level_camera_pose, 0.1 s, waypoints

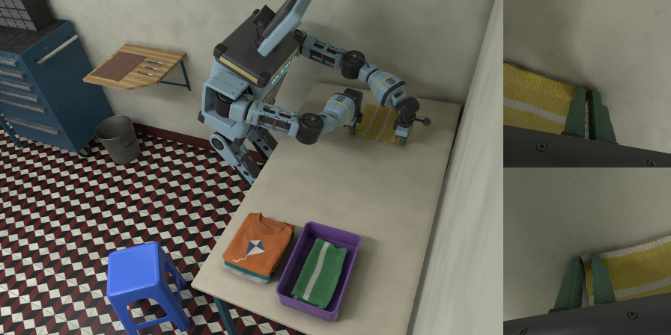R 297 1323 1499, 5 99 10, 48 -11 87, 12. L 499 1322 1392, 4 99 10, -47 11 -87, 6. Base. Camera 2118, -10 70 70, 99 13 0
R574831625505599510548489587012 L625830598504599510453511413006 B500500500

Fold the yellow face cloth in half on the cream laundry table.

R574831625505599509548490587006 L625831598505599509453510412006 B500499500
